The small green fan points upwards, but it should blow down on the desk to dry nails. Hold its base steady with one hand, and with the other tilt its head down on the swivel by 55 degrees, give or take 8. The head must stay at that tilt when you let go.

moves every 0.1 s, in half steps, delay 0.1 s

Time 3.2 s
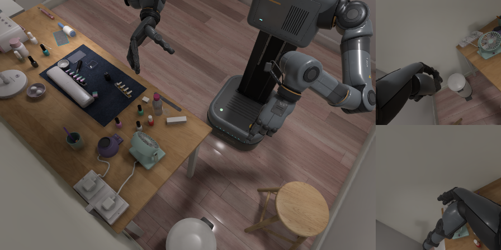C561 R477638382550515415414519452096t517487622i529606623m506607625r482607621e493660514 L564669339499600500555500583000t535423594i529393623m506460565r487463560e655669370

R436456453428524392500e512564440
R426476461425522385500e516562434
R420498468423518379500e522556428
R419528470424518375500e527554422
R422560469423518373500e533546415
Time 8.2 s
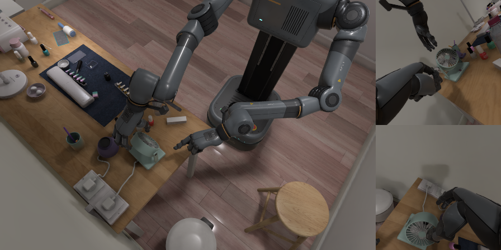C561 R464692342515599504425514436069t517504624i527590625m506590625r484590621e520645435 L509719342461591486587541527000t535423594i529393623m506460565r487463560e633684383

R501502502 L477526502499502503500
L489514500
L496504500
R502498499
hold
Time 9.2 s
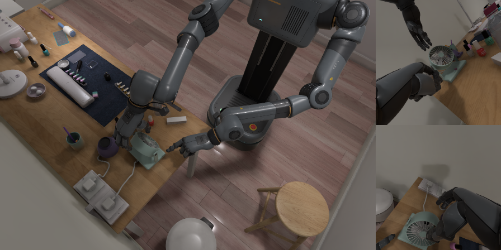C561 R464694342515599504425514436069t517504624i527590625m506590625r484590621e522644434 L504725342460591486587542526000t535423594i529393623m506460565r487463560e628684385

R505512490499496503500e502494495 L492510501
R502516493e496488501 L490510502
R494526502500502500500t500505500i499495500m500495500r500495500e497494503 L486516503
R496544506e496514506 L480532503
R504554505i500495500m500495500r500495500e475530524 L475540501
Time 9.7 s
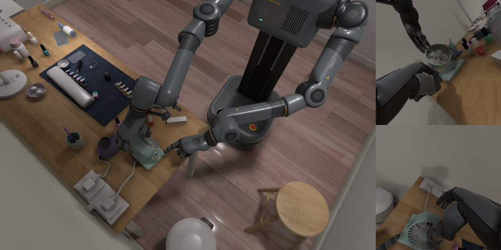C561 R464702341514599503425512435061t517508624i527585625m506586625r484586621e522644434 L500731343460591486587542526000t535423594i529393623m506460565r487463560e623684387

R508550505t500504500i500495500m500495500r500495500e460532536 L475538501
R507534508498500501500t500504500i500495500m500495500r500495500e466526530 L483530500e467486514
R509522507t500504500i500495500m500495500r500495500 L489518500
R508512504t499504500i500495500m500495500r500495500 L496512500
R503506501t499504500i500495500m500495500r500495500 L503516501i500497498
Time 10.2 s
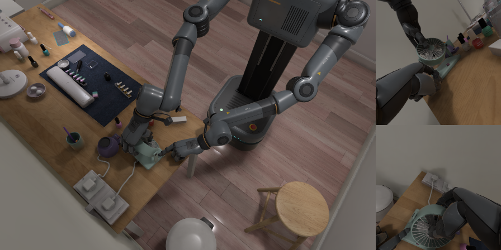C561 R466709343513599503425512435050t517513624i526579625m506579625r485579621e514650440 L496737343460590486587543526000t535423594i529393623m506460565r487463560e615681391

Rt500499500i500495500m500495500r500495500 L503522501500500500500i500497498
Ri500495500m500495500r500495500 L504526500i500497498
Ri500495500m500495500r500500499 L504528500i500498498
Rt500501500i500499500m500499500r500499500 L504532500i500500498
Rt500511499i500495499m500498499r500498500 L504532500i500503498
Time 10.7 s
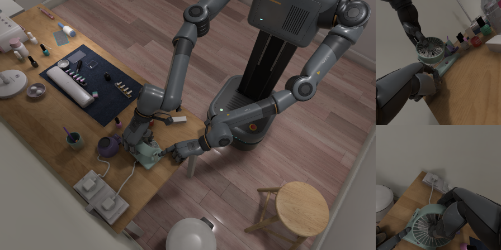C561 R466709343513599503425512435045t517513624i526574625m506574625r485577621e515650440 L497740343456589486585546525000t535423594i530383618m506460565r487463560e615683392

Rt501521497i499490498m500495498r500497500 L503528501i500503499
Rt502527495i499486497m500492498r500496499 Li500505500
R499502498t502525495r500495499 Li499508502
Rt502526494i499484496m500490497 Li499511504
Li499510505
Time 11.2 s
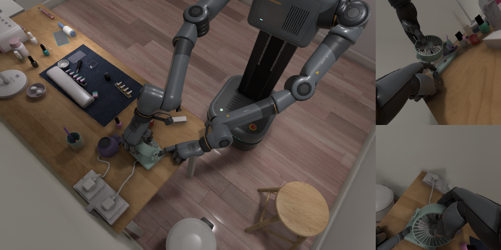C561 R466709343514599503425512435040t517516623i526572624m506573624r485576621e514650440 L497741343457589486585546525000t535423594i531381613m506460565r487463560e614683393

L503516501t500500501i499511506
Rm500491498 L503520501i499512506
L503528501i499513507
R496504495497500503500 L503534501i498514507
R496506495492500507500 L503538501i498516508
R496508495487500511500 Li498518508
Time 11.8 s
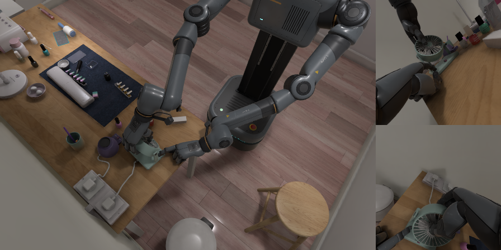C561 R467709343512599501425509435040t516516623i526572624m506573625r485576621e512651442 L497742343454588486584548525000t535421593i531379614m506460565r487463560e613682393

R496508495483500517500 L503536501t500502502i498518509
R499508496478500521500 Li498520509
R503508501473498525500t504528494i499486497 Lt500503503
R503510501471498526500 Li498522509
R503510501473500525500 Lt500504503i498523509
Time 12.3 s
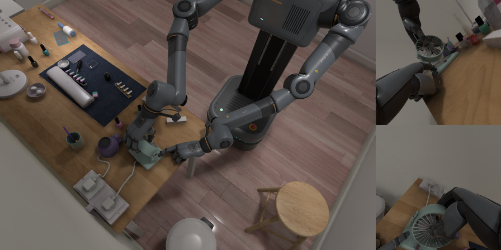C561 R467708344496599484425486435040t516515623i526572624m506572625r485575621e501656457 L497741343453587485584549525000t535421593i531380615m506460565r487463560e613682393

R503512501475500524500e484526542 L503538501t500503503i497524509
R503512501475500524500e490526536 Lt500503503i497525509
R503512501475500524500 Li497526509
R503514501473500525500 Lt500503503i497527509
R503514501472500523500 Li497527509
